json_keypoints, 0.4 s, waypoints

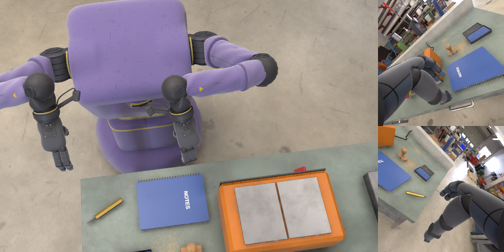R 528 -189 217, 0 0 -100, 100 0 0, 83, tips 17 -11 104, 26 92 107, 7 92 107. L 551 133 168, 0 0 -100, -97 -25 0, 37, tips 17 -13 106, 26 -66 107, 7 -66 107. Camera 1004 91 1290, -42 5 -90, 13 99 0
{"right": {"points": [528.0, -188.5, 336.8, 476.6, -188.5, 216.8, 579.2, -188.5, 216.7], "thumb": [16.7, -10.8, 104.2], "index": [26.3, 91.8, 106.6], "middle": [7.2, 91.8, 106.6]}, "left": {"points": [551.5, 133.4, 288.1, 523.5, 126.0, 168.1, 578.7, 140.5, 168.0], "thumb": [16.9, -13.2, 105.7], "index": [26.3, -65.9, 106.8], "middle": [7.2, -65.9, 106.8]}}

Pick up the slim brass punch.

{"right": {"points": [521.2, -216.0, 336.4, 469.8, -216.1, 216.5, 572.4, -216.2, 216.3]}, "left": {"points": [594.2, 34.4, 236.0, 566.8, 24.3, 116.2, 619.2, 45.3, 115.8], "thumb": [16.9, -13.7, 105.7], "index": [26.3, -65.9, 105.8], "middle": [7.2, -65.5, 106.7]}}
